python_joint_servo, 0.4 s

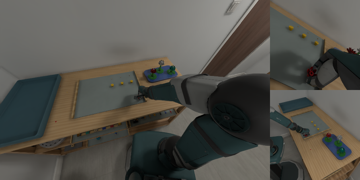R joints -25 0 145 -3 16, 404 186 22, -3 17 -99, 98 21 0, 15, tips 15 23 125, 16 63 126, 7 43 74. Torso joints 492. Camera 14 181 615, 60 6 -80, 10 -99 0
arm.servo_j([-0.435, -0.005, 2.539, -0.059, 0.282])
arm.gripper.move(0.015)
arm.move_thumb(0.015, 0.023, 0.125)
arm.move_index(0.016, 0.063, 0.126)
arm.move_middle(0.007, 0.043, 0.074)
torso.move(0.492)

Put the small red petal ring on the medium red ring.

arm.servo_j([-0.436, -0.006, 2.539, -0.059, 0.283])
arm.gripper.move(0.000)
arm.move_thumb(0.016, 0.038, 0.121)
arm.move_index(0.017, 0.048, 0.121)
arm.move_middle(0.007, 0.043, 0.071)
